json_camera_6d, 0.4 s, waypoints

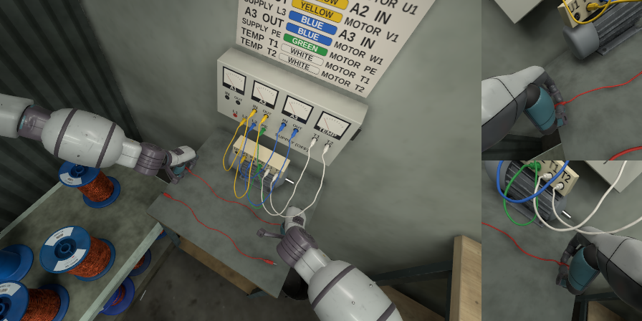R 166 249 861, -6 53 84, 45 -74 50, 0, tips 24 45 133, 27 70 135, 9 55 80. L -216 40 955, -6 52 85, -54 70 -47, 0, tips 24 -44 133, 27 -70 135, 9 -56 79. Base. Camera 879, 8 -53 -85
{"right": {"position": [0.166, 0.249, 0.861], "rotation": [-0.890, -0.413, 0.192, 0.451, -0.740, 0.500], "gripper": 0.000, "thumb": [0.024, 0.045, 0.133], "index": [0.027, 0.070, 0.135], "middle": [0.009, 0.055, 0.080]}, "left": {"position": [-0.216, 0.040, 0.955], "rotation": [0.839, 0.490, -0.236, -0.541, 0.699, -0.467], "gripper": 0.000, "thumb": [0.024, -0.044, 0.133], "index": [0.027, -0.070, 0.135], "middle": [0.009, -0.056, 0.079]}, "base": [0.000, 0.000, 0.000]}

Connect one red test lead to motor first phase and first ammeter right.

{"right": {"position": [0.169, 0.239, 0.812], "rotation": [-0.999, 0.004, 0.050, 0.028, -0.792, 0.610], "gripper": 0.000, "thumb": [0.025, 0.050, 0.131], "index": [0.028, 0.066, 0.132], "middle": [0.009, 0.055, 0.079]}, "left": {"position": [-0.187, 0.050, 0.895], "rotation": [0.545, 0.689, -0.478, -0.828, 0.532, -0.177], "gripper": 0.000, "thumb": [0.025, -0.049, 0.131], "index": [0.028, -0.066, 0.133], "middle": [0.009, -0.056, 0.078]}, "base": [0.000, 0.000, 0.000]}
